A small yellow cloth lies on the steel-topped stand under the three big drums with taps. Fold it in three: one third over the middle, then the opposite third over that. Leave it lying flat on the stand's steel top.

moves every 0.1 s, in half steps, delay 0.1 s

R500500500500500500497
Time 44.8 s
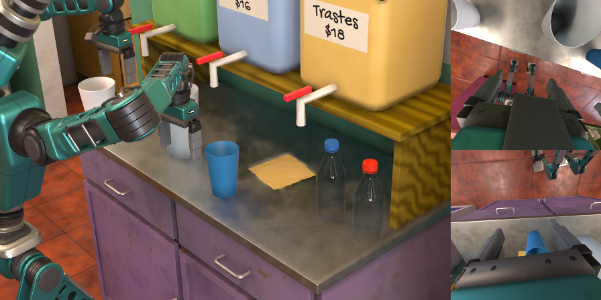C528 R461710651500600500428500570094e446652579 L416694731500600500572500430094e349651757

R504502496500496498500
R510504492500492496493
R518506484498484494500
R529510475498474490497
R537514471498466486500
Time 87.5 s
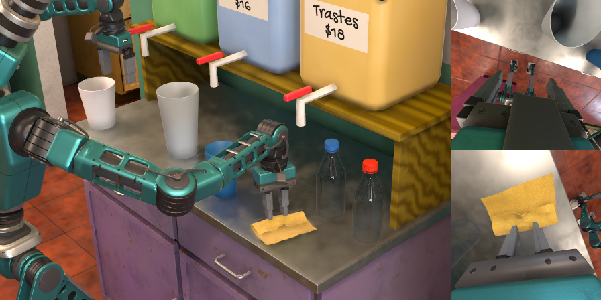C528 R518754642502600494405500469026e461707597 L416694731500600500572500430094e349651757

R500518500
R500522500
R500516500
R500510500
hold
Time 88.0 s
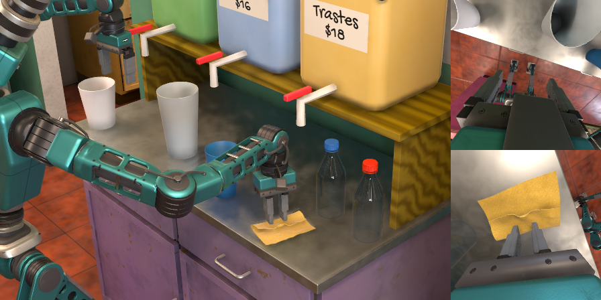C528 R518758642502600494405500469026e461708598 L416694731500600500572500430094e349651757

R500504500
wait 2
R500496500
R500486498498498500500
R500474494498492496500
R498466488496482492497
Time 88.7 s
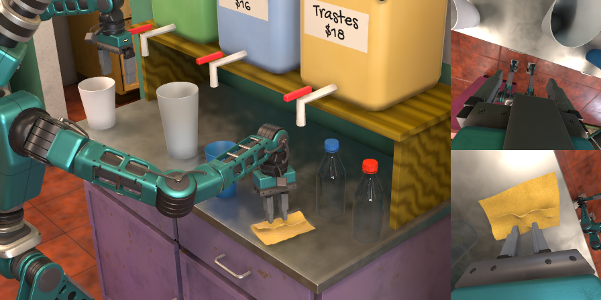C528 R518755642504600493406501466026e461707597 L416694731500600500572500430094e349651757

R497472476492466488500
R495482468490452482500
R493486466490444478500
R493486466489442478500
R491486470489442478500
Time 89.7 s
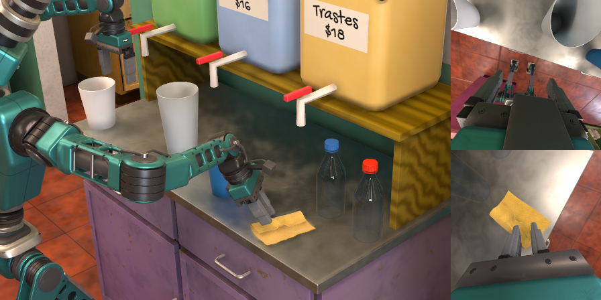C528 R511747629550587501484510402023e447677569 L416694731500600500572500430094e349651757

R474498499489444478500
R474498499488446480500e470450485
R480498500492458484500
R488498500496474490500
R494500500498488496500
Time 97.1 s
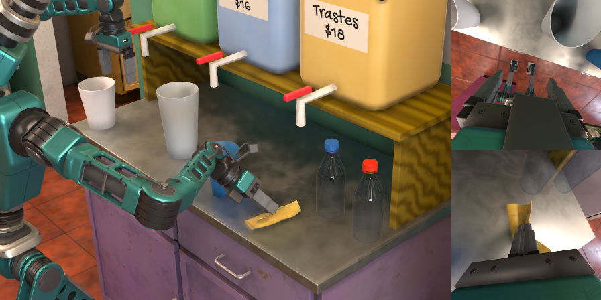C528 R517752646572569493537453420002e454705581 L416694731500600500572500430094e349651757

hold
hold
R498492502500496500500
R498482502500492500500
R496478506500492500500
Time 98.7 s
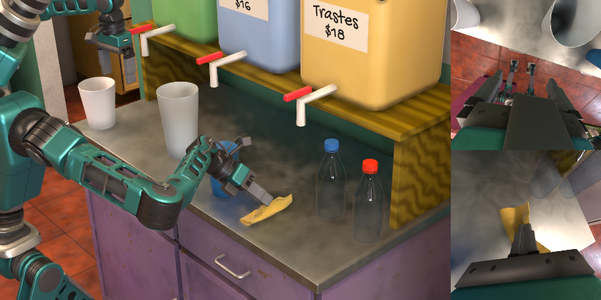C528 R514749651572569498542453422002e454705581 L416694731500600500572500430094e349651757

R508472492516504508500
R508464490520506510500
R508464490522506510500
R510468490522504508500
R512474486522502510500
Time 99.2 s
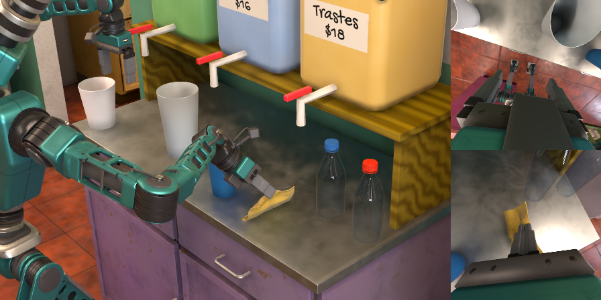C528 R516741648566575507541471414002e452694575 L416694731500600500572500430094e349651757

R514476486522502510500
R512480490518500508500
R508486492514500506500
hold
hold
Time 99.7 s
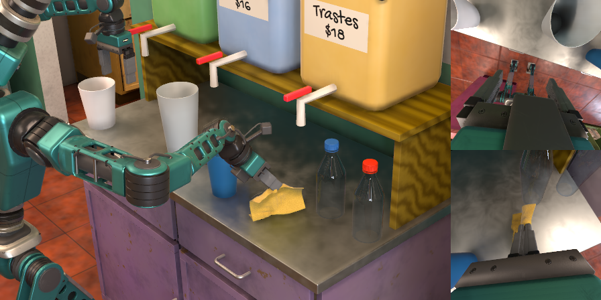C528 R519735646561577519542489410002e450684571 L416694731500600500572500430094e349651757

hold
hold
hold
hold
hold
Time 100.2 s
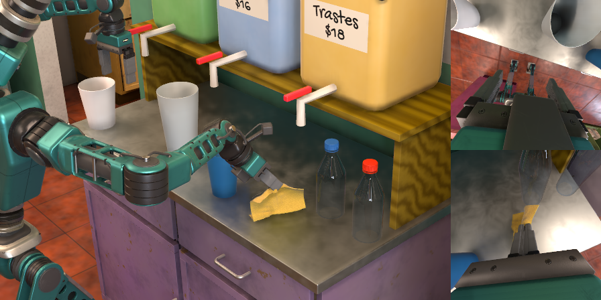C528 R519735646561577519542489410002e450684571 L416694731500600500572500430094e349651757

R504504492502500502500
R508508484504500502500
R512512478506500502500
R515514472508500502500
R515518468508500504500
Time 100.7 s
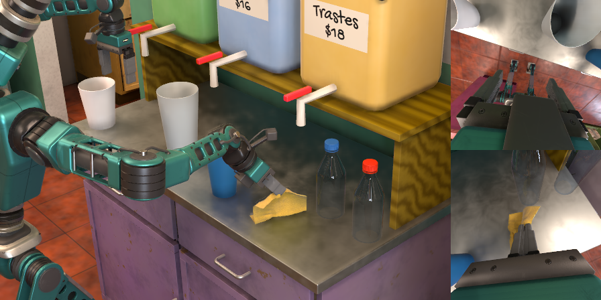C528 R521738642559578522542493409002e449680570 L416694731500600500572500430094e349651757

R517520468508500504500
R517522468506500502500
R515524470506500502500
R515524470506500502500
R515524470506500502500
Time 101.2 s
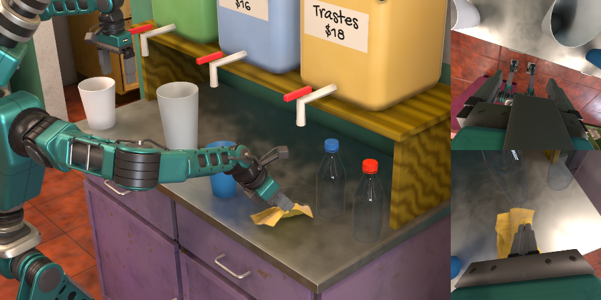C528 R525744633557578527542500409002e447674569 L416694731500600500572500430094e349651757

R513524472506500502500
R513526474504500502500
R511526476502500502500
R508524478
R508518482
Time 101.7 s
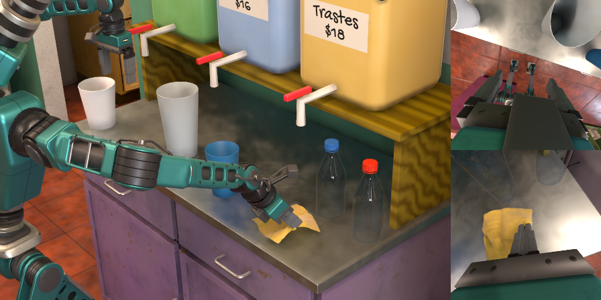C528 R529751625556578530542504409002e447674569 L416694731500600500572500430094e349651757

R506512488502500500500
hold
hold
R500500500
hold
R498500500498500500500
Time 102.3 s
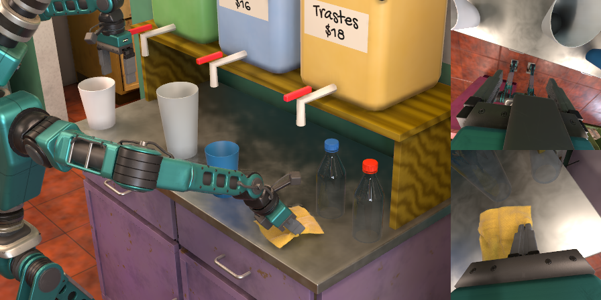C528 R530753624556577530542505409002e447675569 L416694731500600500572500430094e349651757

R496496504494500500500
R496488510490500496500
R494482516482502492500
R492478520476502489500
R491480526472502487500
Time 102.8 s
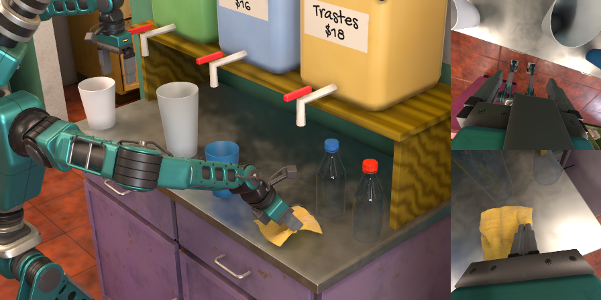C528 R529751625558578523542496409002e447675569 L416694731500600500572500430094e349651757

R489486530472502487500
R487490532472500487500
R487492532470500487500
R487498534472500487500
R487506534476500489500
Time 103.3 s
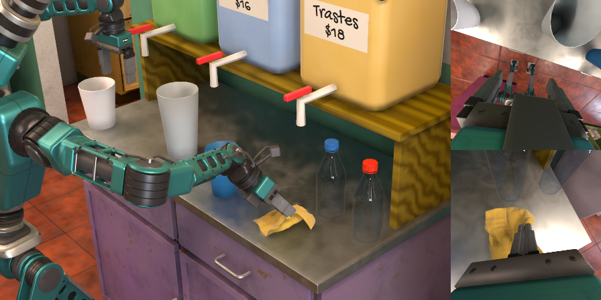C528 R526747634568574502539467414002e450687572 L416694731500600500572500430094e349651757

R487512530480500490500
R487514528484500492500
R489518526488500496500
R490522522492500498500
R492518518496500498500
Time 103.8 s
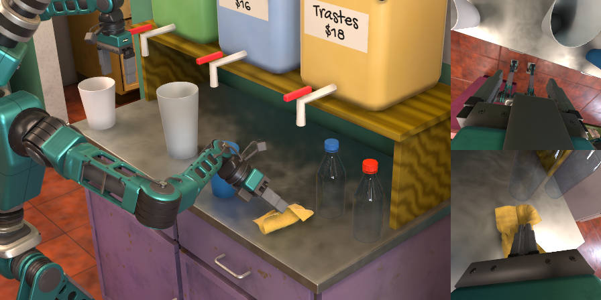C528 R522750642573567490535449421002e454704580 L416694731500600500572500430094e349651757

R496512512498500498500
R498506506
hold
hold
hold
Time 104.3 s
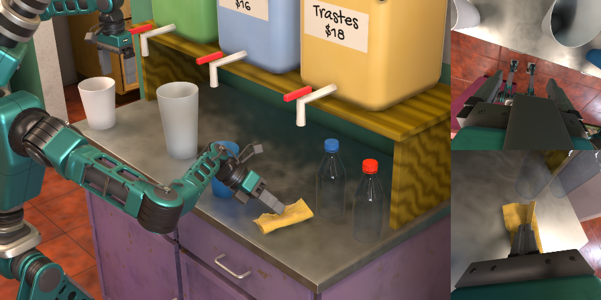C528 R521753645574566488535447422002e454708583 L416694731500600500572500430094e349651757

hold
R500498500502500502510
R498496502506500502514
R498492506510500504500
R496490510514502506516
R496484508518512508500
R496480502518524508509
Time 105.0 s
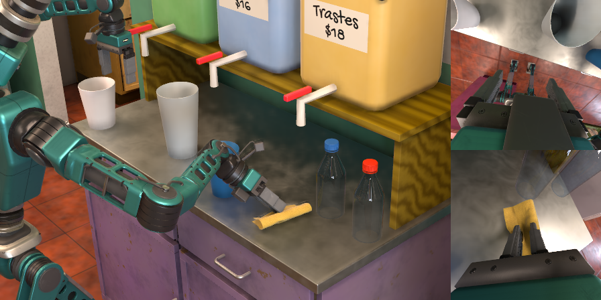C528 R520751646571570493535456417026e454706582 L416694731500600500572500430094e349651757

R496476496516538508500
R496474494516548510506
R498480492520552512500
R500488490524552513505
R502498488528550515500
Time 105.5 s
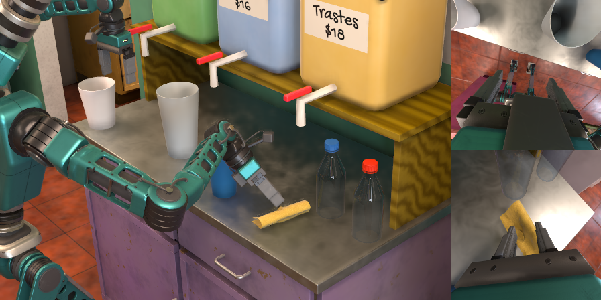C528 R519745645558579480501475403044e457711590 L416694731500600500572500430094e349651757

R502502488530550515506
R502504488532550513500
R504504488532550513506
R504504488532550515500
R504502490532552515506
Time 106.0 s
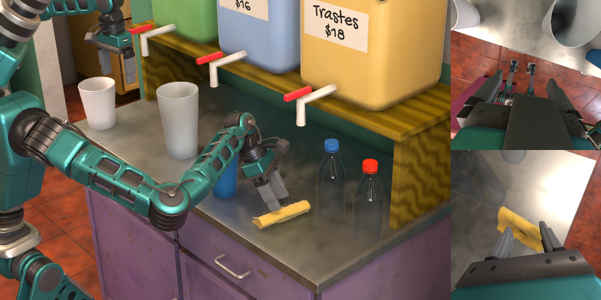C528 R520745641536592483456501410057e457714594 L416694731500600500572500430094e349651757

R504502492532552515500
R504502492532550513505
R504502492532548513500e496514508
R504502492530546513503
R504502494522536510500
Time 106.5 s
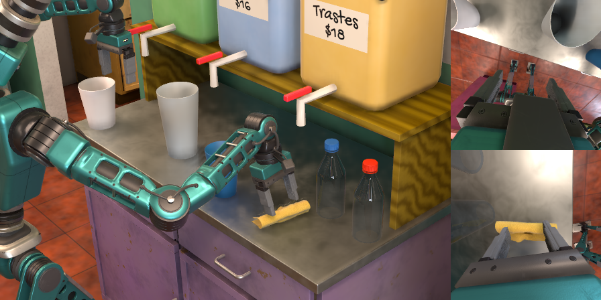C528 R521746639520598498421514441068e457716596 L416694731500600500572500430094e349651757

R504500498514524506500
R502500500508512502500
R500500500
hold
hold
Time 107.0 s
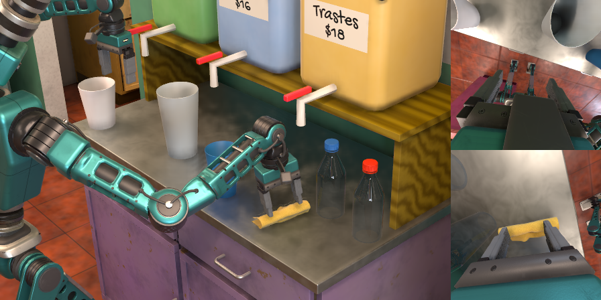C528 R522746639514599507410516460071e456718597 L416694731500600500572500430094e349651757

R498506506496500506500
R496512512494498512500
R494520520494498516500
R490526522492498518500
R494526514494498514500
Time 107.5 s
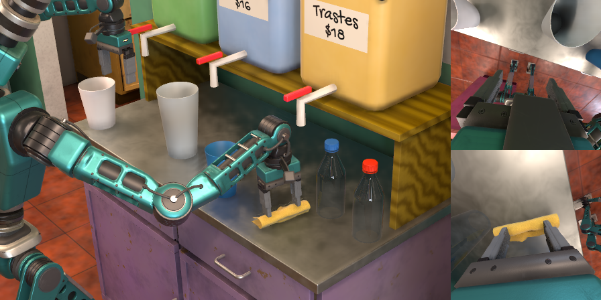C528 R520750642503600502409503458071e459717604 L416694731500600500572500430094e349651757

R500522502496498506497
R504516492498498502496
R508512484500496500490
R510508478500496500505
R510504478500496500510
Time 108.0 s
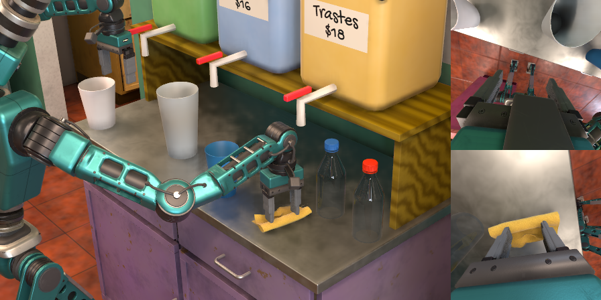C528 R522754640500600500410500456061e459717605 L416694731500600500572500430094e349651757

R512504482
R512504482500498500505
R510504482500496500500
R508504484500496500500
R506504488
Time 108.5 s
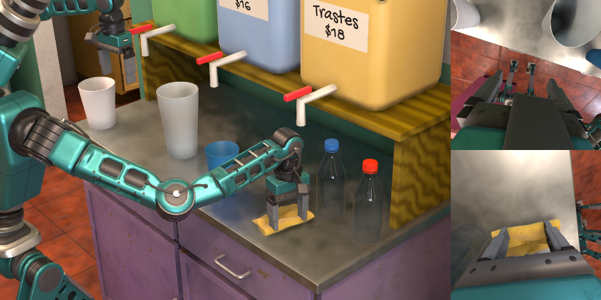C528 R525756635499600500412499453072e460715604 L416694731500600500572500430094e349651757

R504504492500498498500
hold
R500502500500500500500
hold
R500500500
